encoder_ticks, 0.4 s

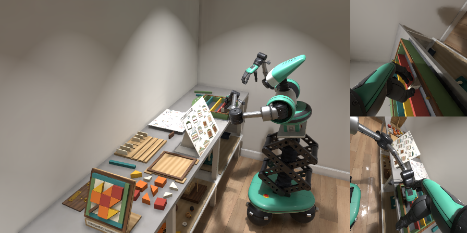R joints 86 55 -18 125 106 -107 18, 365 -178 307, -1 0 -100, 61 79 -1, 96, tips 15 -12 123, 21 106 124, 4 106 125, -13 107 122, -28 104 102. L joints 88 17 -78 98 54 -57 -17, 545 -133 61, 54 2 -84, -2 100 1, 18, tips 15 -30 124, 24 -63 125, 6 -63 126, -10 -41 66, -21 -39 60. Torso joints 158. Base. Camera -48 2150 1089, 39 -81 -43, -90 -43 0
3028,2669,1845,3472,3253,829,2250,96,15,-12,123,21,106,124,4,106,125,-13,107,122,-28,104,102,3052,2245,1157,3164,2665,1405,1855,18,15,-30,124,24,-63,125,6,-63,126,-10,-41,66,-21,-39,60,158,0,0,2048

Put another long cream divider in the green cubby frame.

3029,2669,1844,3472,3253,828,2251,96,15,-12,123,21,106,124,4,106,125,-13,107,122,-28,104,102,3094,2344,1243,3252,2749,1307,1934,19,15,-30,124,24,-64,125,6,-64,126,-10,-41,65,-21,-39,60,157,0,0,2048
